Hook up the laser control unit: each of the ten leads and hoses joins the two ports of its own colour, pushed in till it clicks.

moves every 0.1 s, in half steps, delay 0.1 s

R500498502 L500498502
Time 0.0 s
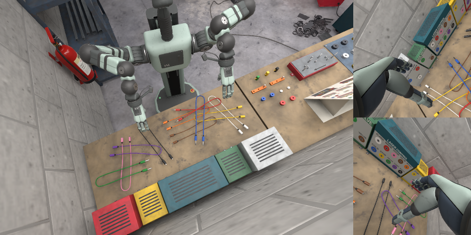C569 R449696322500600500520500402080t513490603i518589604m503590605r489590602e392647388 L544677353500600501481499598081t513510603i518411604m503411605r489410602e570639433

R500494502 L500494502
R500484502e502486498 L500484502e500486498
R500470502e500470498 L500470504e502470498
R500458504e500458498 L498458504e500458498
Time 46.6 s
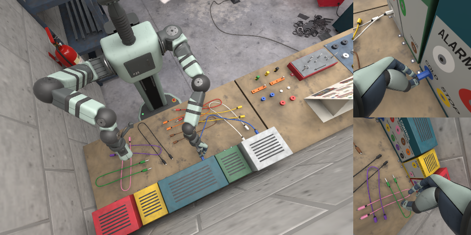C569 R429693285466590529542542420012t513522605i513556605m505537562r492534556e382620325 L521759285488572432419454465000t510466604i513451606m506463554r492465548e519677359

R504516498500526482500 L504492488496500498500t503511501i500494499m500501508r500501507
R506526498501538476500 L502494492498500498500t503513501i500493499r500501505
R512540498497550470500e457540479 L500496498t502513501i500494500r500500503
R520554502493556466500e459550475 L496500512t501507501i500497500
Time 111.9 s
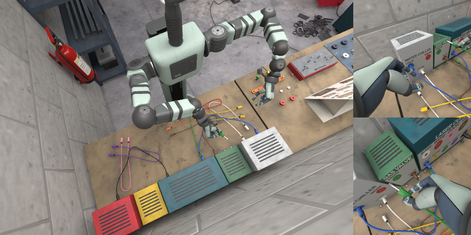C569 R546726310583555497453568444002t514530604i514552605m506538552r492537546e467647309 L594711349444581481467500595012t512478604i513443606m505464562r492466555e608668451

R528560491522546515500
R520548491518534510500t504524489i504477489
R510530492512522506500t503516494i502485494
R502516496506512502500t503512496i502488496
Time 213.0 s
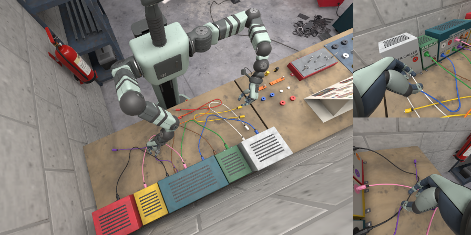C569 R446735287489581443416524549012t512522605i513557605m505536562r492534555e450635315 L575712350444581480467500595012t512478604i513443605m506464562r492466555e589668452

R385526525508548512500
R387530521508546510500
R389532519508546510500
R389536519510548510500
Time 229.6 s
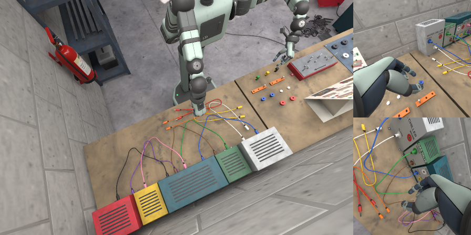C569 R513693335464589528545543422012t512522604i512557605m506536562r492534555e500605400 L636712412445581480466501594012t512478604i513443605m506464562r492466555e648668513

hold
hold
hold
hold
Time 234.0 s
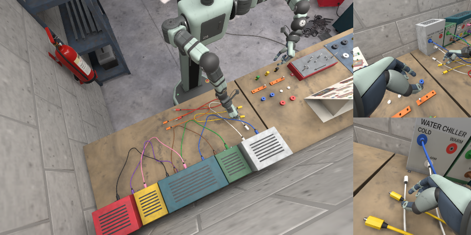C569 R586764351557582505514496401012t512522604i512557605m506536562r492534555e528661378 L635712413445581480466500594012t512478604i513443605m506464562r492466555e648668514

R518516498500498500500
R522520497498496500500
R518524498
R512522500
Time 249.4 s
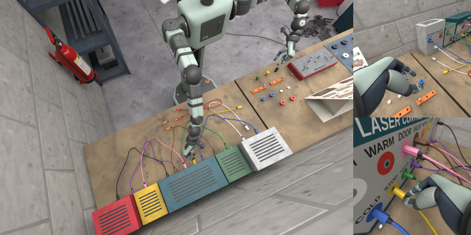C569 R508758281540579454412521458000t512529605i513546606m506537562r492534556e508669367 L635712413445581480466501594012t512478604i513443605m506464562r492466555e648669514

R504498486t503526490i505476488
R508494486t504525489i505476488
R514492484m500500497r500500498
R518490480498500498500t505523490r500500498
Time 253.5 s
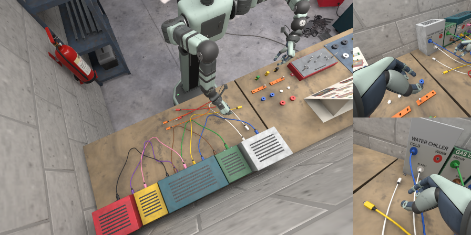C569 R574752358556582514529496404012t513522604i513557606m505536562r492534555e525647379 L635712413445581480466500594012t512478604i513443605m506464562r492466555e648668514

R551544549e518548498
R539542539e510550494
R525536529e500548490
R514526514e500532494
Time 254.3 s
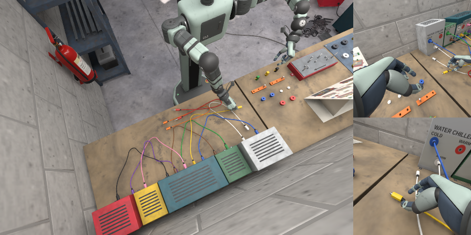C569 R584764367556582513529496404012t513522604i513557606m505536562r492534555e527660377 L635712413445581480466501594012t512478604i513443605m506464562r492466555e648668514

R502502500500498500500
R508508500
R514516500500498500500
R518522500498496500500
R516524500
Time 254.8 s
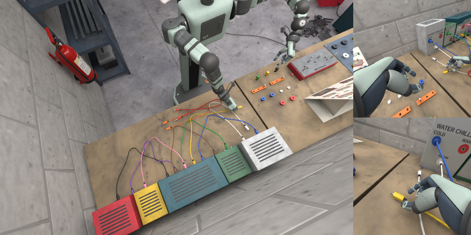C569 R587766367556582514531496405012t513522604i513557606m505536562r492534555e529664378 L635712413445581480466500594012t512478604i513443605m506464562r492466555e648668514

R510522502
R504516502
R500510502t500501500i500497500e494516496
R500504500t500505500i500493500e492514494
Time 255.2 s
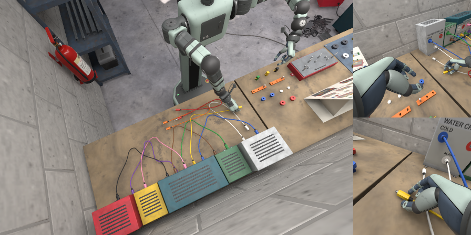C569 R589771367556582514532495405012t513522604i513557606m505536562r492534555e529668378 L635712413445581480466500594012t512478604i513443605m506464562r492466555e648668514

R498504500
R500506500i501493500
Rt499505500i501493500
R500498502t498505499i501493498
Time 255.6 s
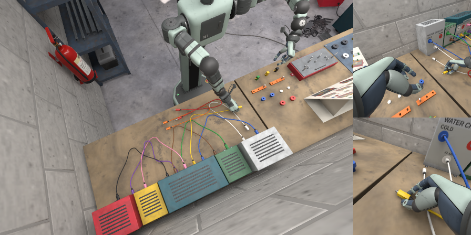C569 R589771367556582514531495405006t515525605i513551606m505537562r492534555e529669378 L635712413445581480466501594012t512478604i513443605m506464562r492466555e648668514

R498488502t500515495i503483493m500500498r500500498
R498472502t501525489i505474486m501500497
R498460502500500500500t502521492i504480491r500500497
R496464502t501513495i501489495m500500497
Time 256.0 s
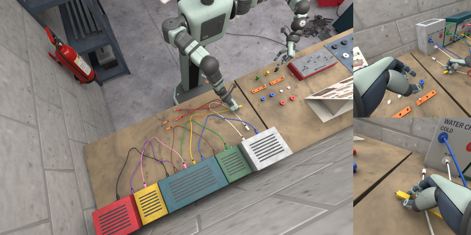C569 R589767367556582514532495405004t513526604i514548606m505537560r492534553e528664378 L636712412445581480466500594012t512478604i513443605m506464562r492466555e648668514

R496474502t502513496m500500497r500500498
R498486500r500500498
Rt502512496m500500497r500500498
hold
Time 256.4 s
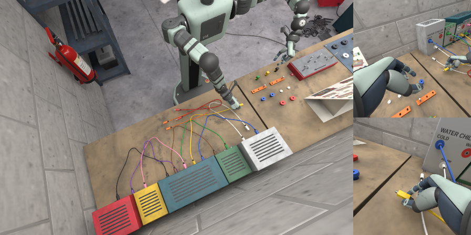C569 R589763367555582515532495405004t513526604i513549605m505537557r492534551e528661377 L635712413445581480466501594012t512478604i513443605m506464562r492466555e648668514

Rm500500498r500500498
R496498502m500500498r500500498
R490490502502504500500
R480482500504510500500
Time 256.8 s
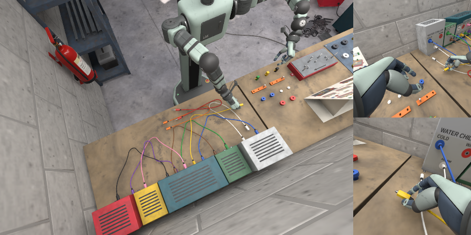C569 R589763367555582515531496405004t514526604i513549605m505537555r492534549e527660377 L635712413445581480466500594012t512478604i513443605m506464562r492466555e648668514

R464466501506518498500m500501498r500501499
R450454501510524498500
R438442500512530500500
R430436498514534500500
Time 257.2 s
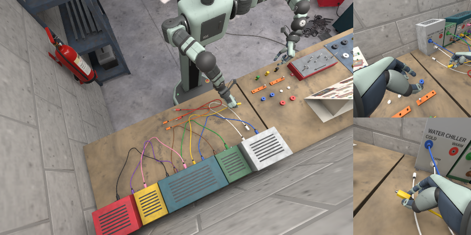C569 R581755367557581511517501401005t514526604i513549605m505538553r492535548e519652374 L635712412445581480466500594012t512478604i513443605m506464562r492466555e648668514

R424438492512536498500t502514496i502487495r499501499e452448493
R420442486510534498500t502517495i503484494
R420448480510532498500t503519493i504481492
R419452474508532498500t503522491i504479490
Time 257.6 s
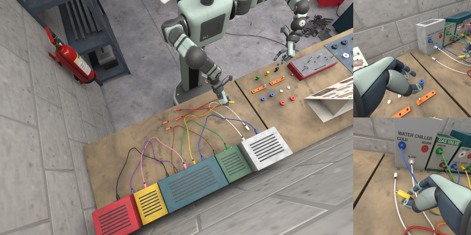C569 R564742364560580503491510401004t514526604i513549605m505538553r491536547e507641372 L635712413445581480466500594012t512478604i513443605m506464562r492466555e648668514

R417456470506532498500t503519493i504480492
R415458470506532500500t502516495i503484494
R415462472506534500500t501511497i502488496
R415468472506534498500
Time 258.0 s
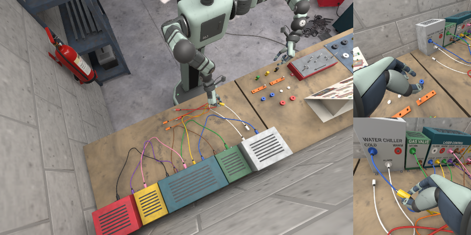C569 R547732357560580492468515407004t515527604i513549606m505538552r491536547e496631374 L635712412445581480466500594012t512478604i513443605m506464562r492466555e648668514

R413478470504534498500t500512496
R413488470504534498500
R415496472502534498500e450498499
R419500474502532500500
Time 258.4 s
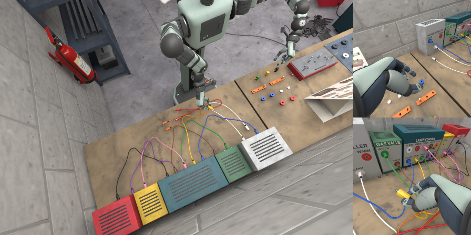C569 R528728350558579479445519419005t515526604i513549606m505538552r491536547e484628375 L635712413445581480466501594012t512478604i513443605m506464562r492466555e648668514

R425502476502528500500
R431502478500528500500
R436502480500526500500
R442502481502524500500
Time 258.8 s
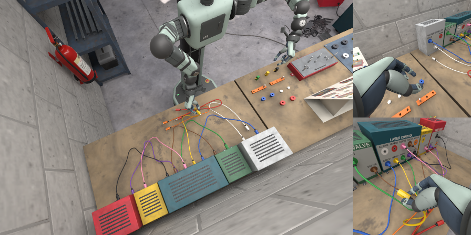C569 R512729344552579468429520433005t515526604i513549606m505538552r491536547e476628375 L635712412445581480466500594012t512478604i513443605m506464562r492466555e648668514

R450502483502520500500
R458500487500516500500
R470500493500510500500
R482500496500506498500
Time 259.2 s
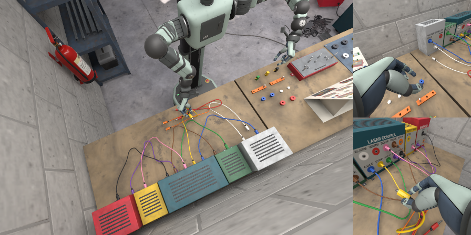C569 R502729340547579462420520444005t515526604i513549606m505538552r491536547e471629376 L635712412445581480466500594012t512478604i513443605m506464562r492466555e648668514

R490500498
R496500500500502500500
hold
hold
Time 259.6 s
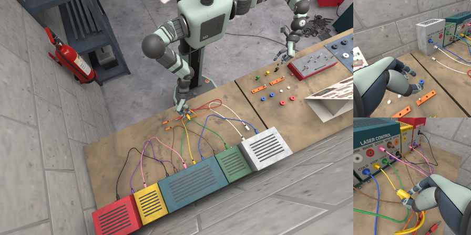C569 R501729340547579461419521445005t515526604i513549606m505538552r491536547e470629376 L635712412445581480466500594012t512478604i513443605m506464562r492466555e648668514

R498498502 B501499500
B505491499
B512479498
B519469496
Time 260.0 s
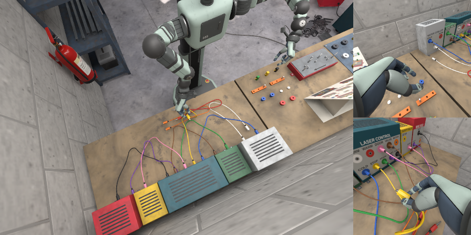C569 R500728339546579460419520445005t515526604i513549606m505538552r491536547e467629372 L635712411444581479466501594012t512478604i513443605m506464562r492466555e645668510

B520467496
B516473497
B507487499
hold
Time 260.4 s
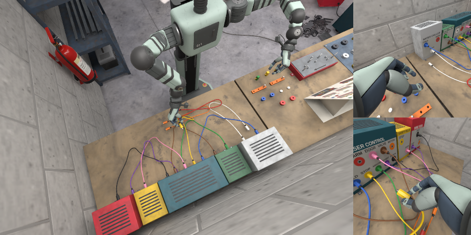C569 R488731323547579461418522447005t515526604i513549606m505538552r491536547e459629362 L623712394445581481468500595012t512478604i513443605m506464562r492466555e638668498

hold
hold
hold
hold
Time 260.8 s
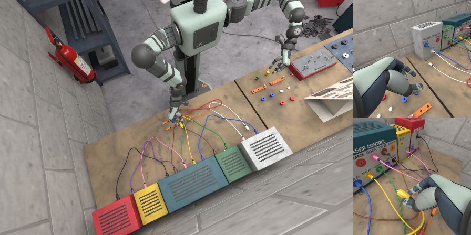C569 R491728328546579460418520446005t515526604i513549606m505538552r491536547e460629363 L626712399444581480467501594012t512478604i513443605m506464562r492466555e639668499

hold
hold
hold
hold
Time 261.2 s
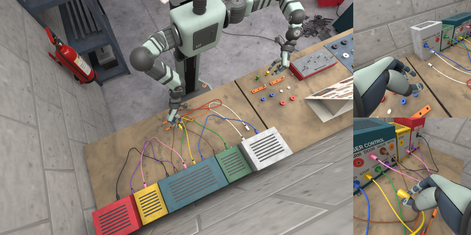C569 R489729326546579460418521446005t515526604i513549606m505538552r491536547e459629363 L624712397445581481467500594012t512478604i513443605m506464562r492466555e638668499

hold
hold
R488502500500502500500
R476502501500506500500t499512496i502487495
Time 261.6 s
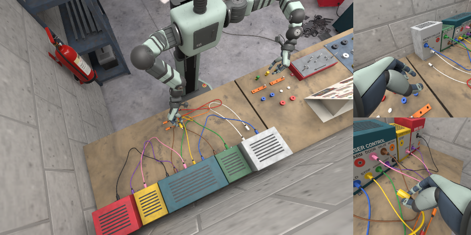C569 R489729326546579460418521446005t515526604i513549606m505538552r491536547e459629363 L625712397444581480467500594012t512478604i513443605m506464562r492466555e639668499

R458502503500510500500
R444504505500512500500
R430508506500516500500
R420508504500518500500
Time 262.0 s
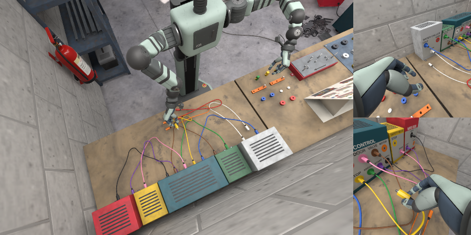C569 R480730326543579457414521453005t514526604i513549605m505538552r491536547e451630364 L625712397444581480467500594012t512478604i513443605m506464562r492466555e638668499

R416508504500518500500
R416508504500520500500
R418508502500520500500e439516528
R418508500500520500500e439518532
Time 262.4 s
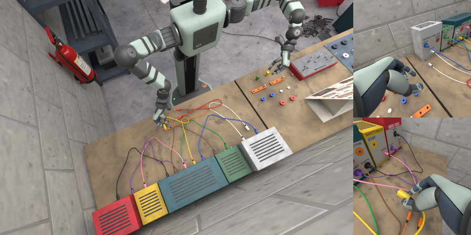C569 R462732326536579451408521466005t514526604i513549605m505538552r491536547e437633370 L625712397445581480467501594012t512478604i513443605m506464562r492466555e638668499

R420508498500522500500e451516529
R420508492500524502500e465512521
R422508484500526502500
R423508478500528500500
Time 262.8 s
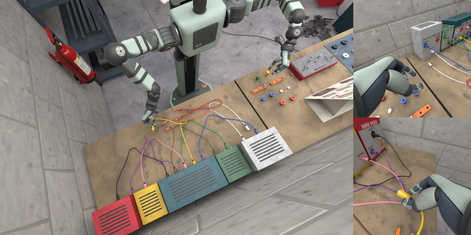C569 R444734325527579446404521482005t514526604i513549605m505538552r491536547e428636376 L625712397445581480467501594012t512478604i513443605m506464562r492466555e639668499

R425508474500530500500
R425508474500530502500
R429510476500528502500
R435508478500524500500
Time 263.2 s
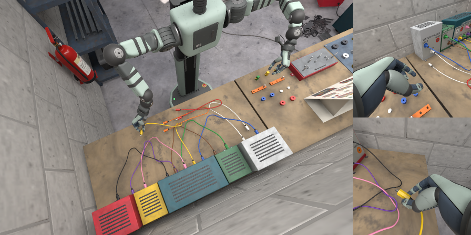C569 R427736318515579441402520503005t514526604i513549605m505538552r491536547e427638375 L625712397445581480467500594012t512478604i513443605m506464562r492466555e639668499

R438506480498522500500
R442506483500522500500
R452504485500520500500
R460502487500516502500
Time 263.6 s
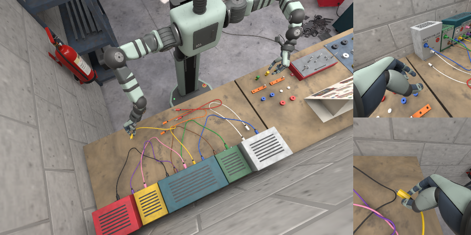C569 R414737314505579439404521520005t514526604i513549605m505538552r491536547e426642374 L625712397445581480467500594012t512478604i513443605m506464562r492466555e639668499

R472502491500510502500t501513496i502488496e496516496
R482502496500506500500e494512500
R490500500e500504498
Rt500512496e502500498
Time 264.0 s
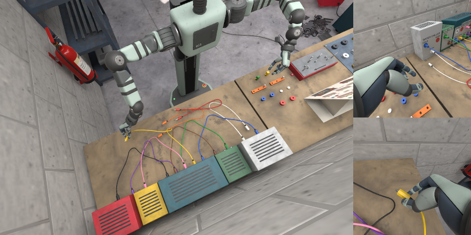C569 R409738312500579439406521527005t515526604i513549606m505538552r491536547e426644373 L625712397445581480467500594012t512478604i513443605m506464562r492466555e639668499

hold
hold
hold
hold
R508496490
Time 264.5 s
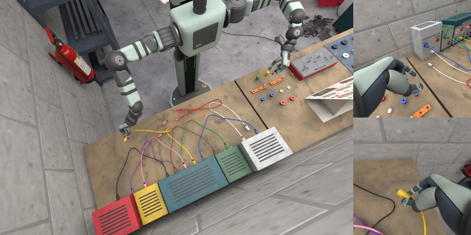C569 R409738312500579439406521526005t515526604i513549606m505538552r491536547e426644373 L625712397445581480467500594012t512478604i513443605m506464562r492466555e639668499

R519490476
R531486459500498500500
R543482441500494500500
R558478421500484500500
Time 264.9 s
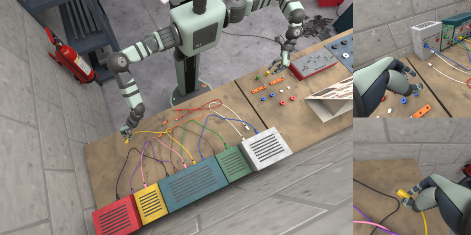C569 R414736304501579439405521525005t515526604i513549606m505538552r491536547e432644368 L625712397445581480467501594012t512478604i513443605m506464562r492466555e639668499

R564478412502476500500
R566480406502466500500i502487495
R566486406504458498500t500513496i502486495
R564490406504452498500t500516494i503483493
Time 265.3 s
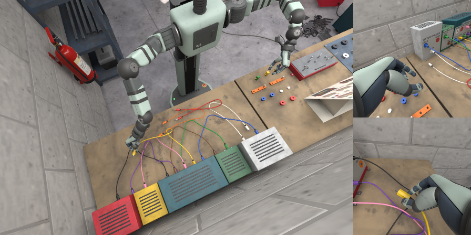C569 R429732285513580442402520506005t515526604i513549606m505538552r491536547e444645360 L625712397445581480467500594012t512478604i513443605m506464562r492466555e638668499

R562496406502450500500t501519493i504481492
R556506411502452500500t501522492i504478490
R550514417504454500500t502524490i505476488
R540518433502460500500t502526488i505474486
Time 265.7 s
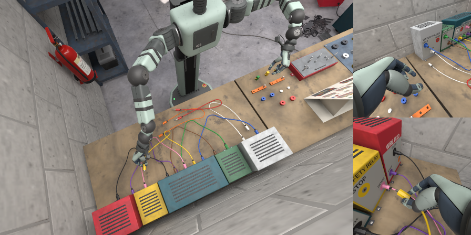C569 R444733265533582453407521471004t515527604i513549606m505538552r491536547e454654354 L625712397445581480467500594012t512478604i513443605m506464562r492466555e638668499

R527518453500470500500
R515516472500482500500
R506510486500490500500t502525489i505474486
Rt501522491i504476489
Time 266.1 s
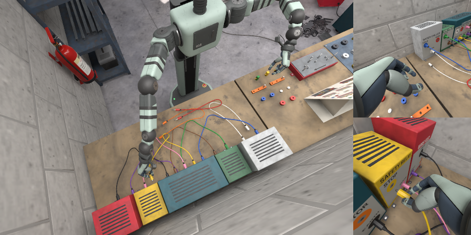C569 R450737256541583462414521454003t515527604i514549605m505538552r491536547e458664351 L625712397445581480467500594012t512478604i513443605m506464562r492466555e638668499

Rt500514495i502484493
R498498502t500511497i502488496
Ri502487495
hold
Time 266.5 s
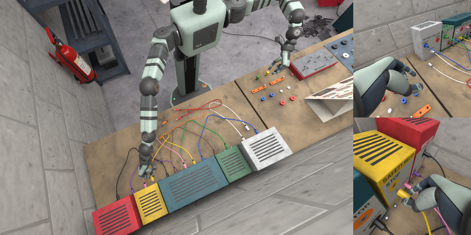C569 R450738255542583462415521452005t515526604i513549606m505538552r491536547e459665351 L625712397445581480467501594012t512478604i513443605m506464562r492466555e638668499

Ri502488495
R498498500
R496498496
R494500494
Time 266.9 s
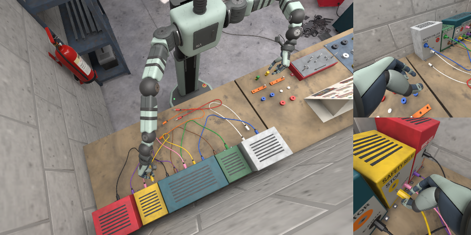C569 R450738255542583462415521453005t514525605i513549605m505538552r491536547e459667351 L625712397445581480467500594012t512478604i513443605m506464562r492466555e638668499

R494498494
hold
hold
hold
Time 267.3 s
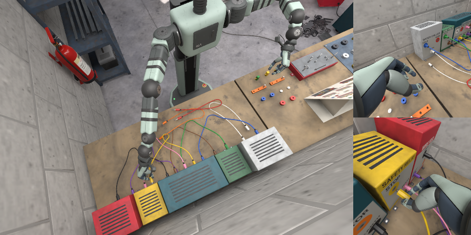C569 R449738253542583462415522453005t514525605i513549605m505538552r491536547e460669351 L625712397445581480467500594012t512478604i513443605m506464562r492466555e638668499

hold
hold
R498498504
hold
hold
Rt501514495i502489496
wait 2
